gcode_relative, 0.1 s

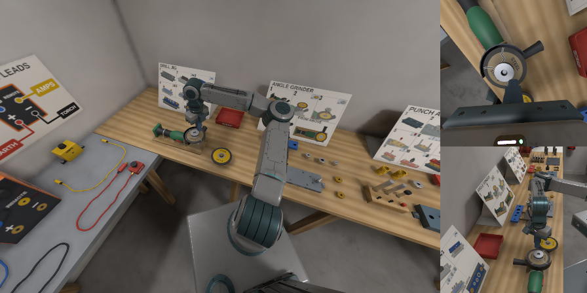R 558 84 151, 0 1 -100, 48 -88 -1, 0. Camera -4 130 699, 60 -17 -79, -27 -96 0

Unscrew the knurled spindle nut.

G91 G1 X0.5 Y1.5 Z-0.3 A0.0 B0.0 C-4.3 S35.5
